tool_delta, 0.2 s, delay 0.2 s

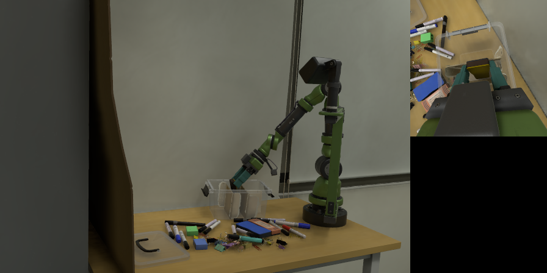R 142 413 1714, -64 76 -9, -13 1 99, 49. Camera 545, 1 13 99, 100 -4 0

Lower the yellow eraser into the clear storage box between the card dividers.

R494500507500500500499
